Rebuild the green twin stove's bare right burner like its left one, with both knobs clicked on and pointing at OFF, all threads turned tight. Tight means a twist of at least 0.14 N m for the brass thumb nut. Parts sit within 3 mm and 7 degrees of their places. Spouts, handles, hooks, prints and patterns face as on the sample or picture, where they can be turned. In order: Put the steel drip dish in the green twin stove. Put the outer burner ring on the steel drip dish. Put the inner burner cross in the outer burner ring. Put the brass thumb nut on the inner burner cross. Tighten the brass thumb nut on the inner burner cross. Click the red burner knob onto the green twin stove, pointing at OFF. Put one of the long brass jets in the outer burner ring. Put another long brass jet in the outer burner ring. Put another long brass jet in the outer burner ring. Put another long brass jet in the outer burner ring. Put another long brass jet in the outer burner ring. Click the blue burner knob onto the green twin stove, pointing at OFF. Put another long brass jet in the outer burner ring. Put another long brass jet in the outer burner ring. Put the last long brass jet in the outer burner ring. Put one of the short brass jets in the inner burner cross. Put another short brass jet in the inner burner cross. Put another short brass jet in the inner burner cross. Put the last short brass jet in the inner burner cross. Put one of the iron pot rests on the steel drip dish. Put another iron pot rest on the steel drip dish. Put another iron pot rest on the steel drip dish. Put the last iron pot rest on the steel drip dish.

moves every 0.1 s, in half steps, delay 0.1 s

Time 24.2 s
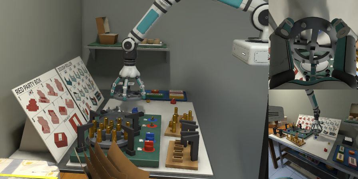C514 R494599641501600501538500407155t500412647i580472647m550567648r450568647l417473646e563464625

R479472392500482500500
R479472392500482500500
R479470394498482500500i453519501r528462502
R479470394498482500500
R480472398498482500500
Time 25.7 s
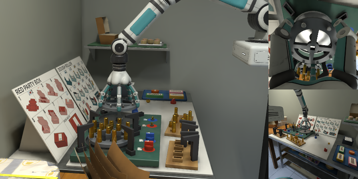C514 R484597595501600500562499421155t500412647i580473647m549568648r449568647l417473646e559466600

hold
hold
hold
R503494504
R503494506
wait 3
R504508499500500502500
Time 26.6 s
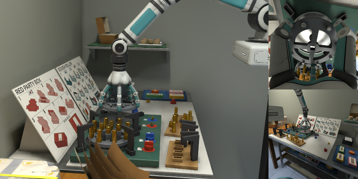C514 R484598595501600500562499421155t500412647i580473647m549568647r449568647l417473646e559466600

R504524499
R504536501
R502538502500502502500
R504530501
R502522502500500500500
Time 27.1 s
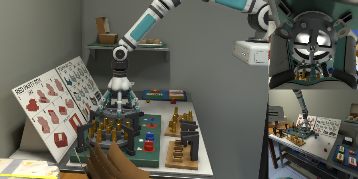C514 R484605595500600500561500421155t500412647i580473647m549568647r449568647l417473646e558471600

R500512502
R502516502t500519504i464513503m478472503r522472504l538513504
R502510502t500506502i488504503m493491503r507491503l513504504
Rt500499500i501500500m500501500r499500500l499500500
hold
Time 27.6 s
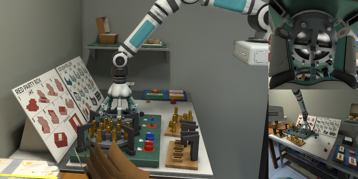C514 R484611595500600500561500421156t500412647i581473647m550568647r449569647l417473646e556476599

R502496502t500499500i501500500m500500501r500500501
Rm500500501r500500501l500500501
R504496501t500498500i502499501m501502501r499502500l498499500
Rt500495498i507498498m504505497r497505497l495498498
Rt500496498m504505497r497505497l496499498
R502498502i504499498r498504498
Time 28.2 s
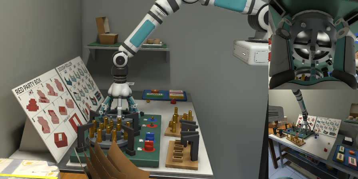C514 R484611595500600500561500421158t500407645i587471646m553573647r446573646l412471645e556475599

hold
R502492502
R502476502
R500460510
R497452531
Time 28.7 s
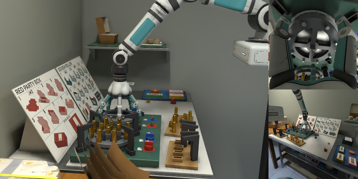C514 R484608595500600500561500421158t500406644i590470644m555575645r444576645l410471644e557474600

R496458551
R494474562
R495490556
R494496541
R498496525
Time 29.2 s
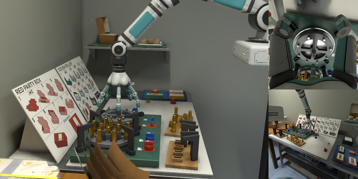C514 R482601608500600500561500421158t500406644i590470644m555575645r444576645l410471644e558469606

hold
R503498504
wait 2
Rt500501500
Ri506499497r501499500l495498497
Rt500503501i514496492m499499501r502498501l486496492
Rt500503502i519494488m498498502r502498502l481494488
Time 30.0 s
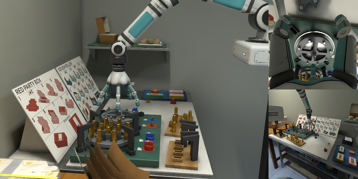C514 R482601610500600500561500421158t500406644i590470644m555575645r445576645l409470644e558470607

Rt500503502i517495489r502498502l483495488
Ri509497493l491497493
Ri506498495l494498495
Rl497499498
Rm500499500l498499498
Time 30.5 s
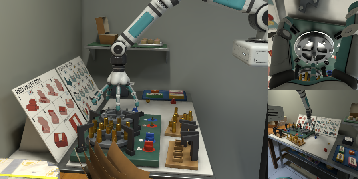C514 R482601610500600500561500421158t500410647i612464630m553573647r447573647l388464630e558470607

R502494502t500503500m498497500r502498500
R502486502t500506500m496495500r504495500
R501476504500502500500t500509500m495493500r505492500
R500468512500508500500t500510500m494492500r506492500
R499472520500516500500t500510500m494491500r506491500
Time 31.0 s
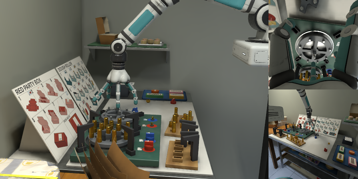C514 R482598610500600500560500420148t500418647i613463629m548567647r452566647l391464633e559468607

R499486531500524500500t500507500m494491500r506492500
R496498539500530500500t500506500m494492500r506492500
R495506543500534500500t500505500m494492500r506492500
R495508543500536500500t500506500m494492500r506492500
R497508543500536502500t500507500m494491500r506491500
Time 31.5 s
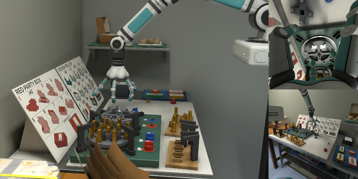C514 R480596619500600500538500408120t500429647i613463629m539554647r461554647l391465633e559468612

R497508543500534502500t500508500m494491500r506491500
R497508543500534500500t500508500m493491500r506491500
R495510543500536500500t500508500m493491500r507491500
R495510543500536500500t500508500m493491500r507491500
R495508543500534500500t500508500m497496500r503496500
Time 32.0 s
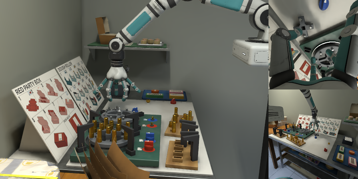C514 R479599631500600500506500400091t500441647i613463629m530541647r470541647l391465633e558472617

R496510541500534500500t500509500m497496500r503496500
R496510541500534502500t500510500
R496508541500534502500t500502499m498497499r502497499l496499496
R496510539500532500500t500509497i498501502m494491497r507491497l498499498
R497514535500528500500t500503500i499500500m500499500r501499500l496499496
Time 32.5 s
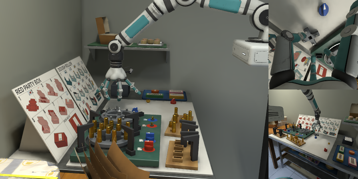C514 R477602642500600500474500403075t500452646i613463629m526536647r474536647l391465633e557478623

R500522524500520500500t500505499i499500500m498497499r502497499
R500526514500512502500t500500501i501500499m503504501r497504501l498499498
R501530506t500500501
R500524502m502503501
R502518500
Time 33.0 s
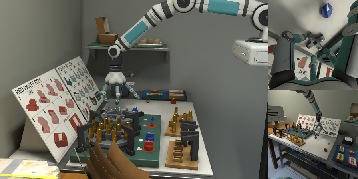C514 R476609646500600500461500408071t500456646i613464629m526535646r475535646l392465634e557485626

R502512500500500500500l496499496
R502508500
R502504500
R502502500l494498494
R502504500
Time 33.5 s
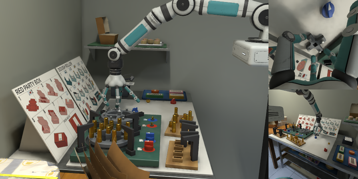C514 R476612646500600500461500408072t500456647i613464629m526536647r474536647l392465634e556488626

hold
R502500502l496499496
hold
Rl496499496
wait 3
R504500499
R504500497
hold
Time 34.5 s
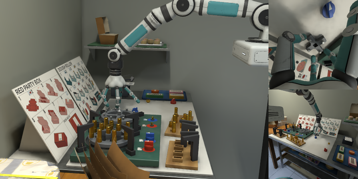C514 R476613646500600500461500408072t500456647i613464629m526536647r474536647l389464631e556489626

hold
hold
R500514502
R498532502500498500500
R500540500
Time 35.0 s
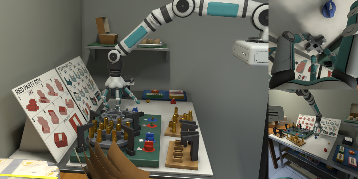C514 R476615646500600500461500408072t500456647i613464629m526536647r474536647l389464631e556490626

R502534500t500502500m499498500r501499500l498499498
R502522500t500506500m496496500r503496500
R502510502t500509500m495493500r505493500
Rt500510500m493491500r506491500
Rt500505500m497495500r506492500
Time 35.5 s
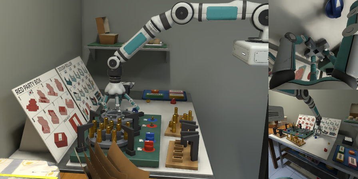C514 R476622646500600500462500407060t500463647i613464629m522531647r477531647l389464631e555497626

Rt500502500m499499500r500499500
Rt500508497i498500502m497495497r503496498l499500499
R502496500t500514494i494502505m493490495r505492496l502501502
R502476500t500518492m491487494r508488494l505502505
R502448498i494502505m493487495l507502506
R501416492t500517493i494502505m493485494r507487494l507502505
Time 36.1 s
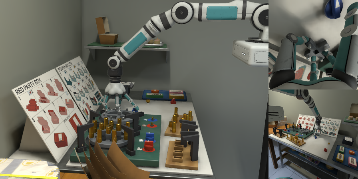C514 R476621646500600500462500407054t500466646i608465633m519530646r480529646l391465633e555496626

R505400481500496500500i494502505r506487495l506502504
R511410452500490500500i494502504m494485494l504502503
R516432421500486500500i494502504r505487495l506502504
R518454400500484500500i494502504l506502504
R520464396500482500500i493502504
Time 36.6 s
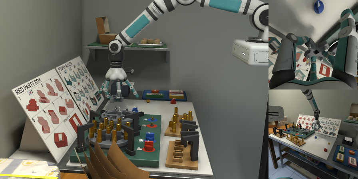C514 R478600636500600501468500405053t500466646i600468640m520529646r481529646l400468640e558475620

R521468393498480498500
R522468395498480498500
R520468400500482500500i497501502m495485494r504486495l502501501
R518474408500484500500
R512494437498488500500
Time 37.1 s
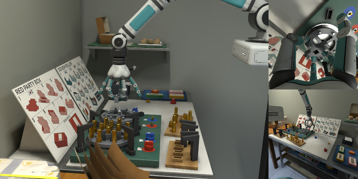C514 R483592608500600501485501401053t500466646i593470644m520529646r481529646l405469643e561463606

R507516468
R503520491i500500499l502500501
R502514500m496484494
R503508504
R502506502i498500501r504486495
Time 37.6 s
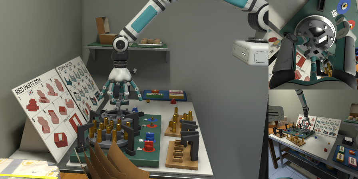C514 R484595598500600500490500400053t500465646i591471644m520529646r481529646l408470644e561464601

R502502502
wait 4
Rm497484495r503485495
hold
R501496504
hold
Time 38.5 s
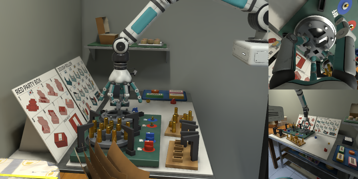C514 R484596598500600500490500401053t500465647i589471645m520528646r481528646l408470644e560464601

hold
Rr502486496
R502498500
R502514500
R502532500500498500500
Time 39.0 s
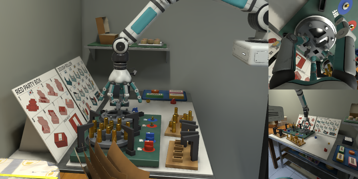C514 R484596599500600500490500401053t500465647i589471645m520528646r481528646l408470644e560465602

R502536502
R500530502m498484495r501485495
R502522502
R502518502t500514495m496489496r501489496
R502510502t500505499m499496499r501496499
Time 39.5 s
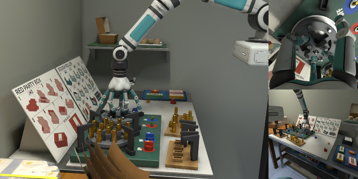C514 R484605598500600500491500400053t500465647i589471645m520528647r480528646l408470644e557471601

Rt500500499m501500500r500501500
Rt500500499m501501500
Rt500500499r499501500
Rt500499500m501501500r499501500
Rt500498500m502502500r498502500
Rt500494500i508498496m505506500r495505500l493498496
Ri513496492m504505500l488496492
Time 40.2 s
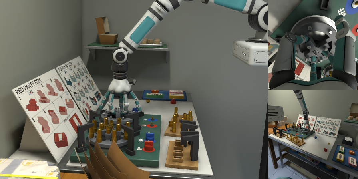C514 R484607598500600500491500400059t500462647i589471645m521531647r479530647l408470644e557472601

Rt500497500i518494488m503503500l488496492
Ri513496491l489496492
R502482502i512496491l489497492
R502458502i508498494m500499500l491497493
R506434515t500504500m497496500r502497500
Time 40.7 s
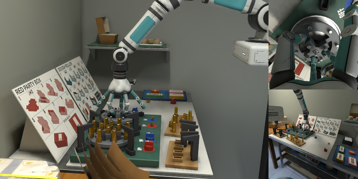C514 R484606598500600500491500400070t500457647i608465633m525535647r475535647l393465634e557471601

R516422536t500507500m495494500r504494500
R525442565500502500500t500510500m494492500r506491500
R535480590500504498500t500511500m493491500r507490500
R539510605500504498500t500511500m493490500r507490500
R539518607500504500500t500503499m498497499r502498499
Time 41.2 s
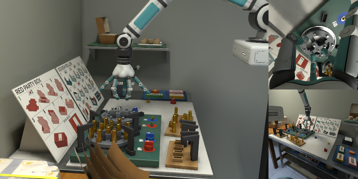C514 R489592611500600500489500401051t500467647i612464630m519527647r480527647l387463629e563459608

R541518607t500508497i499500501m495493497r504494497l504501503
R543518606500502500500t500502500i501499499m499498500r501498500l499500500
R541520607500504500500t500502500m499498500r501498500l499500500
R539520605t500506498i499500501m496495498r504495498l502501502
R541518605502504500500t500501501i501500499m500500501r500500501l499500499
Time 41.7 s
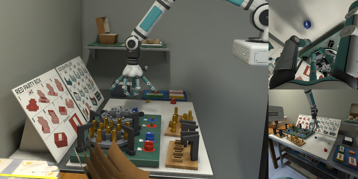C514 R499598639500600500486500401035t500475646i612463630m515520646r485521646l388463630e565459623

R541518605t500501500i500501500m499498500r501499500l500501500
R541520605500504500500t500506498i498501502m496495498r503495498l499500499
R541520607500504500500t500500501i501499498m500499500r500500501l496499496
R541518607t500497501i503499497m502502501l498499498
R541518605502502500500t500495502r498503502
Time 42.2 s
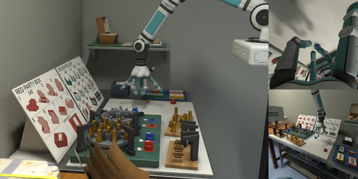C514 R510603668500600499483499401023t500481644i610465632m511516645r488517645l392465634e569463640

R541518605502504500500m502503501
R539518605i504499496l496498496
R535524592500504500500
R529532568
R517534542l496499496
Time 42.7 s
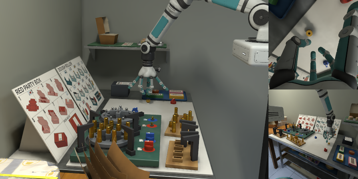C514 R520609695500600499481499402032t500476646i611464631m514519647r486519647l391464632e574471655

R507528517
R502520502
R501514496
R502506498
hold
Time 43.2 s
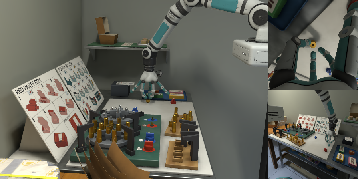C514 R522617701500600499480500402032t500476646i611464631m515520647r486519647l390464632e575478659

hold
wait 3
R499498496
hold
hold
hold
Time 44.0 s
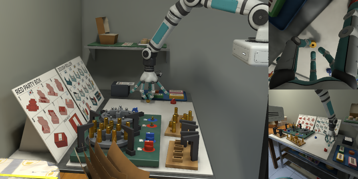C514 R522617701500600500480500402032t500476646i611464631m515520647r486519647l390464632e574478658

R500506498
R500516498
R500518498502500502500
R500516498t500501500i502499498m499499500r501499500l497499497
R502510498t500505500m497496500r503496500
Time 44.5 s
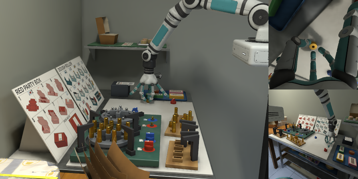C514 R521620701500600501480500402032t500476646i611464631m514520647r486519647l390464632e574480659

R502506500t500508500m495493500r505493500
R502502500t500510500m494491500r506492500
Rt500502498m498498498r502498498l498499498
Rt500506495i499500501m496495495r504495495l501500500
Rt500512491i495501504m493490492r507491492l503501503
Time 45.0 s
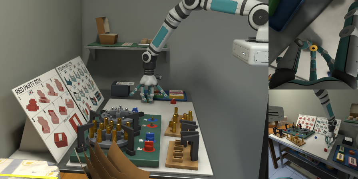C514 R521622701500600501480501402021t500481647i611464631m511515647r489515647l390464632e574482659

Rt500513492i493502506m493490493l505502505
Rt500513492i493502506m492489493r507491494l505502504
R502484498t500513493i494502505l505502504
R499464494500498500500i495502504l504501503
R492452473500490500500
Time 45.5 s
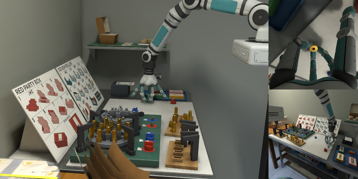C514 R521620700499600501480501402019t500483645i603466638m511515646r490514645l399467639e574481659

R480454440500478500500
R472462413500468500500
R468468402500464498500
R467472398500462498500
R467472398498462500500
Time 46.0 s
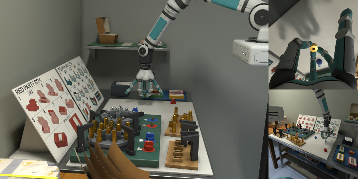C514 R514610682500600501505501400019t500483645i601467639m511515646r490514645l400467640e571470649

R468472400498462500500
R466474402500462500500
R466474400500462500500
R466472400498462500500
R468472402498462500500
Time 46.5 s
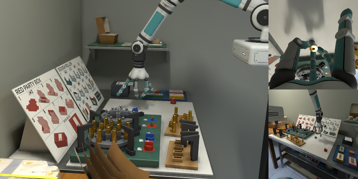C514 R505603654500600501540501408019t500483645i601467639m511515646r490514645l400467640e566462633

R468474402498464500500
R468474402500464500500i499500501r508492495
R466474402500462500500
R466472402498462500500
R466472402498462500500
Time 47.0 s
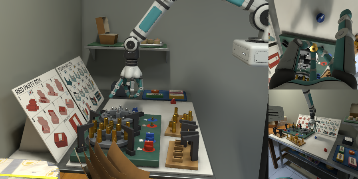C514 R496597628500600501569500428019t500483645i600467640m511515646r490514646l400467640e564459618

R466472402498462500500
R468474402500462500500
R469478406500464500500
R470482412498466500500
R478496437498474500500
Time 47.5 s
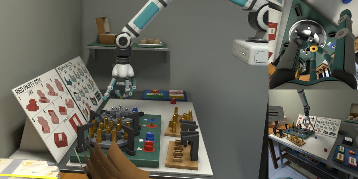C514 R486591601500600501590500456019t500483645i599467640m511515646r490514646l400467640e563459604

R491518469
R499528494
R502522502
R503512504
R502508502
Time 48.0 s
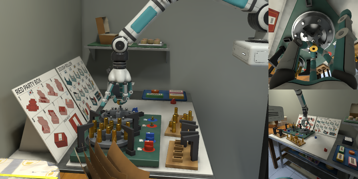C514 R484595595500600500593500463019t500483645i599467640m511515646r490514646l400467640e560464600

R502506502
Rt500512494m492488492r508492494
hold
hold
hold
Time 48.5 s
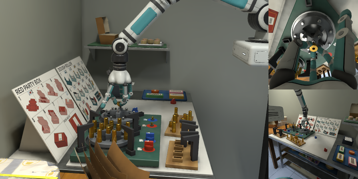C514 R484597595500600500593500463019t500483645i599467640m512514646r490514646l400467640e560465600

hold
R503498504
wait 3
R502500502
R502504502
R502508502
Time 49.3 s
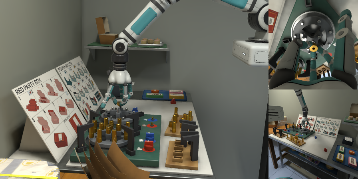C514 R484597595500600500593500463019t500483645i599467640m512514646r490514645l400467640e560465600

R502508502m490489492r507492494
R500508502
R502512502
R502498502
Rt501512493r506493496
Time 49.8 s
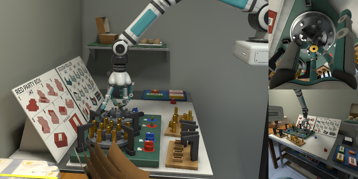C514 R484599595500600500593500463019t500483645i599467640m512515646r491514645l400467640e559467600

hold
hold
hold
hold
R502492500
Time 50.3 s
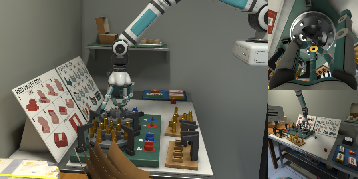C514 R484598595500600500593500463019t500483645i599467640m511515646r490514645l400467640e559466600

R502486500
hold
hold
hold
hold
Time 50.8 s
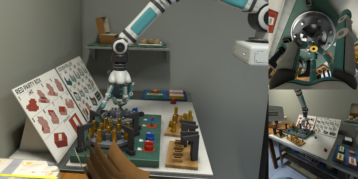C514 R484597595500600500593500463019t500483645i599467640m511515646r490514645l400467640e560465600

R502500502
R502504502
R502508502
R500508502
R500508502
R502510502
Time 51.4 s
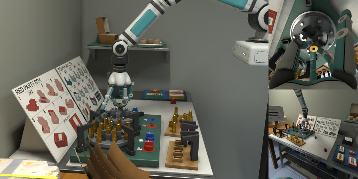C514 R484599595500600500593500463019t500483645i599467640m511515646r490514645l400467640e559467600

R502510502
hold
Rt501512493m492487492r508493494
hold
hold
R502498502500528500500t501513492m491487491r509492494
